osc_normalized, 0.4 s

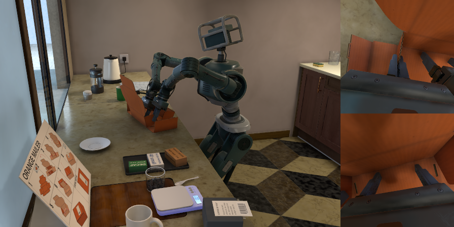R 505 -26 18, 45 12 -88, 26 -97 0, 90. L 447 96 48, 42 11 -90, 24 -97 0, 3. Base. Camera 704 1746 692, -20 -92 -34, -98 21 0

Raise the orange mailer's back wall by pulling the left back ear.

[-0.032, -0.012, 0.063, -0.016, 0.048, 0.026, -0.57, -0.076, -0.018, -0.083, -0.012, 0.043, 0.061, 0.92, 0.000, 0.000, 0.000]
